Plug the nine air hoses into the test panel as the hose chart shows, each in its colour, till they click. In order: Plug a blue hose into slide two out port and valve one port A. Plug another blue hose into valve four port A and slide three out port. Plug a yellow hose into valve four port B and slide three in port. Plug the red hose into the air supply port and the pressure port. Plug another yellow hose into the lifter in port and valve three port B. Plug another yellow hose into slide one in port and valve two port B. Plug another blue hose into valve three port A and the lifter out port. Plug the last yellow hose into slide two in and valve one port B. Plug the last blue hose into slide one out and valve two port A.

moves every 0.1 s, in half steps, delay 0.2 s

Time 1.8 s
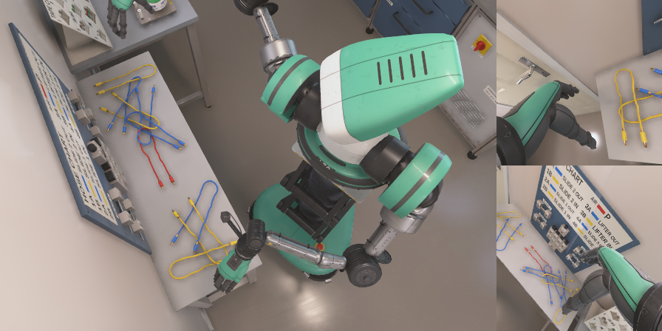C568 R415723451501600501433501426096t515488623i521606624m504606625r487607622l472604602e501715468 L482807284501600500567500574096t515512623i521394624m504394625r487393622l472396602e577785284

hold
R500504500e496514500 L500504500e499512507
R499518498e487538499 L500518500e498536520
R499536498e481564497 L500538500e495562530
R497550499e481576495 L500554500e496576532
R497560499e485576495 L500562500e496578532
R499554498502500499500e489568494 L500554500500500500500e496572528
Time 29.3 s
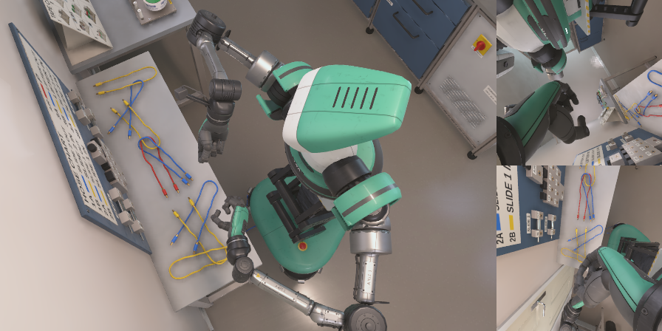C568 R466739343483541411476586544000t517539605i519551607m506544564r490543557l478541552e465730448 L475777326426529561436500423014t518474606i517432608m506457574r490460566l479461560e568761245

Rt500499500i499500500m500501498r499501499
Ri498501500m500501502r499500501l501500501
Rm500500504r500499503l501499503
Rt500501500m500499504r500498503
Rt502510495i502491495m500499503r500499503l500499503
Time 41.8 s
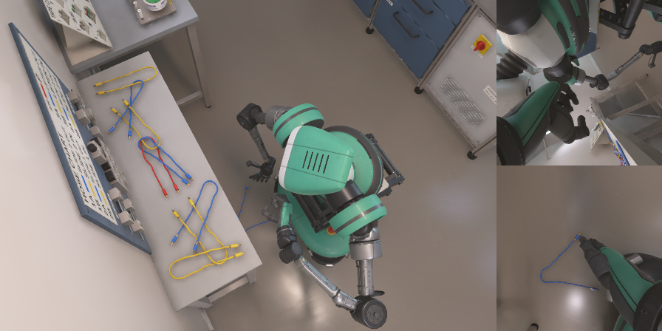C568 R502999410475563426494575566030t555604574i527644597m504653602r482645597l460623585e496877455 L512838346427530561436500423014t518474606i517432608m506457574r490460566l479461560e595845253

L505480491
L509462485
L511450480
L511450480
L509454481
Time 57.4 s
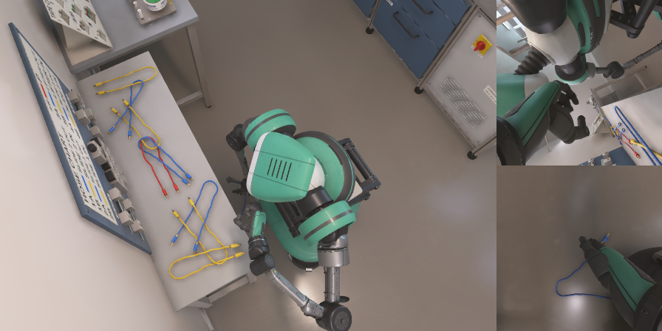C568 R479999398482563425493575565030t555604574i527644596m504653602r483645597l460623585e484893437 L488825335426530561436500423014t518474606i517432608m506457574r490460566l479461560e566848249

R532528541500478500500
R522528528
R511524515
R503514503
hold
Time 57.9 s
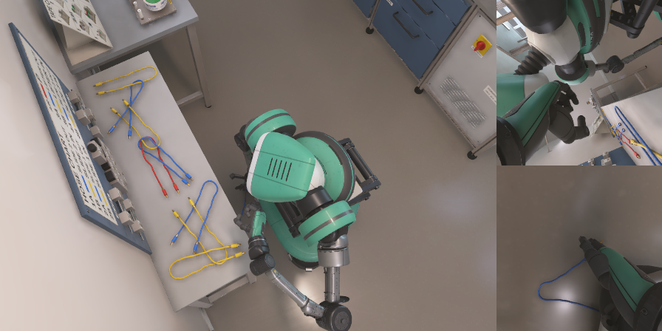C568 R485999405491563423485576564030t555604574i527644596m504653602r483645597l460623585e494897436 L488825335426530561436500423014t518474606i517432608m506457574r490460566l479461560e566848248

hold
hold
R500502500500498500500
R500504500502498499500
R501506502
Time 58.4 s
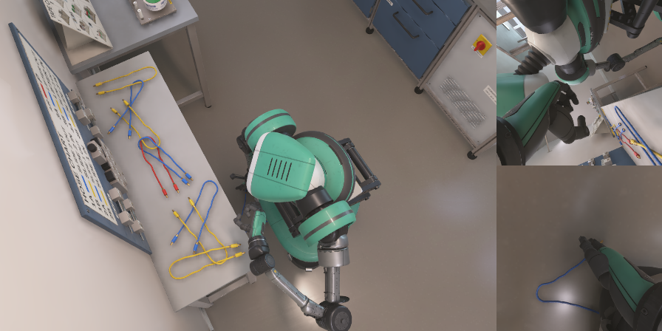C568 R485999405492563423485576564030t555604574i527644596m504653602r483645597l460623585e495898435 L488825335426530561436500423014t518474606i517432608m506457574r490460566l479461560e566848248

R500506500
R503506501
R500506500
R500506500
R500504500
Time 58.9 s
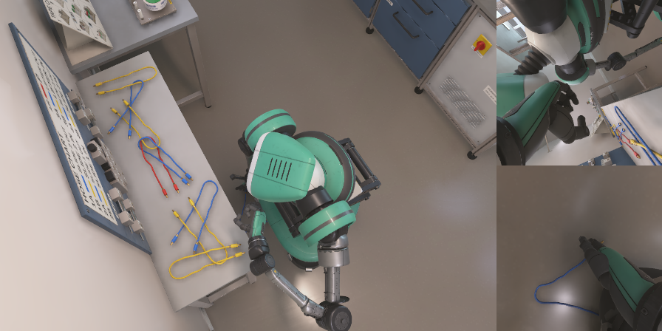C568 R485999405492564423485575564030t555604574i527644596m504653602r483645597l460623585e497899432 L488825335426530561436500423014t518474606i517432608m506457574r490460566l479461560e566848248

hold
R502504499
R500504500
hold
R500502500
